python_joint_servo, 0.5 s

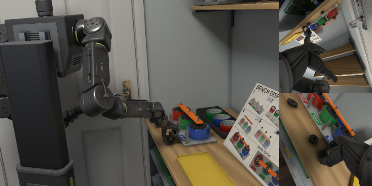R joints -48 9 31 111 17 -37 21, 185 -459 13, 0 -1 -100, 78 -63 0, 14, tips 13 20 104, 12 57 105, 5 37 55, -8 34 50, -18 33 45. L joints -21 10 -36 91 137 -60 57, 251 -72 204, 28 -39 88, -1 91 41, 81, tips 13 10 103, 18 -89 104, 3 -90 105, -11 -90 102, -24 -88 86. Torso joints 921. Base. Camera -1088 -735 607, 92 29 -27, 28 -96 -7
right.servo_j([-0.831, 0.164, 0.545, 1.942, 0.290, -0.652, 0.362])
right.gripper.move(0.014)
right.move_thumb(0.013, 0.020, 0.104)
right.move_index(0.012, 0.057, 0.105)
right.move_middle(0.005, 0.037, 0.055)
right.move_ring(-0.008, 0.034, 0.050)
right.move_little(-0.018, 0.033, 0.045)
left.servo_j([-0.359, 0.178, -0.621, 1.593, 2.399, -1.046, 0.988])
left.gripper.move(0.081)
left.move_thumb(0.013, 0.010, 0.103)
left.move_index(0.018, -0.089, 0.104)
left.move_middle(0.003, -0.090, 0.105)
left.move_ring(-0.011, -0.090, 0.102)
left.move_little(-0.024, -0.088, 0.086)
torso.move(0.921)
base.move(0.000, 0.000, 0.000)

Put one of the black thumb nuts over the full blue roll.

right.servo_j([-0.893, 0.194, 0.606, 2.098, 0.343, -0.773, 0.391])
right.gripper.move(0.000)
right.move_thumb(0.014, 0.035, 0.100)
right.move_index(0.015, 0.042, 0.101)
right.move_middle(0.005, 0.038, 0.053)
right.move_ring(-0.009, 0.035, 0.048)
right.move_little(-0.018, 0.035, 0.043)
